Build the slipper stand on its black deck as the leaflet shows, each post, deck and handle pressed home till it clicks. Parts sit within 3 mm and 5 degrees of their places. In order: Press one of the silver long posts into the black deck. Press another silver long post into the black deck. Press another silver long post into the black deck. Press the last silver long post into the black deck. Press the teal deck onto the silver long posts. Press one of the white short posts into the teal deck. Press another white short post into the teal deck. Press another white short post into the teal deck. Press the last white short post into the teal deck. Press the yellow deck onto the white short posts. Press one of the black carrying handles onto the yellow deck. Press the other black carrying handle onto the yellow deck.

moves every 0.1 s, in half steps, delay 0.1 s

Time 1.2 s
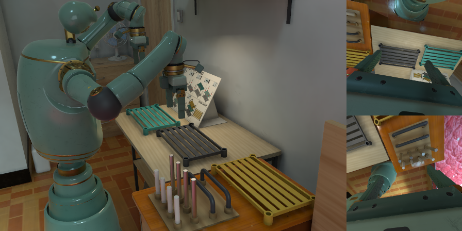C521 R498594508500600500533500405110e451569460 L461574601500600500467500595110e431520666

hold
R498492501 L498492501e492486497
R497478499e495476498 L497478499e479462491
R497462499e493460498 L495462498e473446487
R496454500e496456501 L496454500e476444488
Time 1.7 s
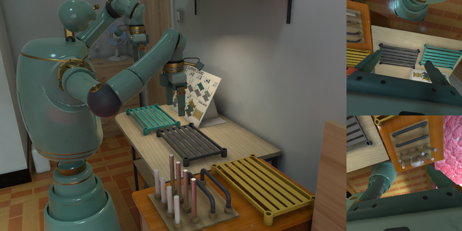C521 R498591507500600500533500405110e451567460 L461571601500600500467500595110e429516665

R498456501e496456501 L498458501e483450490
R501470502e496460500 L503472501e491462495
R503486501e497476499
L503498501
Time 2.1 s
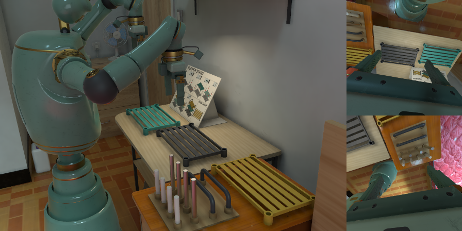C521 R497583508500600500533500405110e450557460 L461563600500600500467500595110e425505663

hold
hold
R498498501
hold
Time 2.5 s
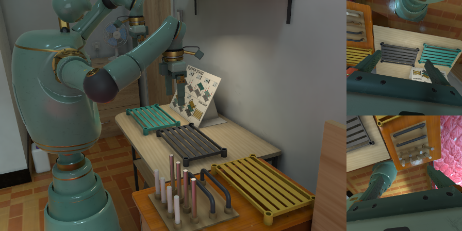C521 R498583508500600500533500405110e450556460 L461563601500600500467500595110e425505663

L498498501 B503501503
B508502510
B514504516
B519506522
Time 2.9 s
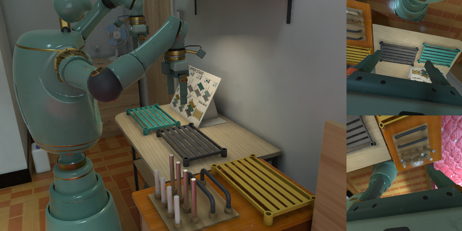C521 R501583511500600501534500406110e453556462 L462563603500600500466500594110e425505664

B522507526
B523507528
B523506527
B521506524
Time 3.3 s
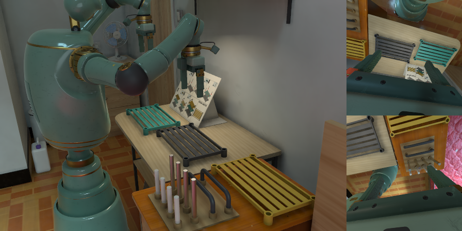C521 R514583527500600500542500409110e469556474 L469563616500600500458500591110e426505673

B518505520
B512503514
B506502507
hold
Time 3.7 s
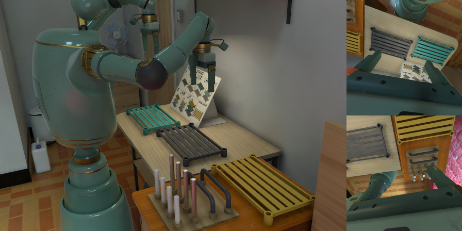C521 R523583539500600500546500411110e482556484 L473563625500600499454500589110e427505681

hold
hold
hold
R485510489500500500460 L497510520500508500460
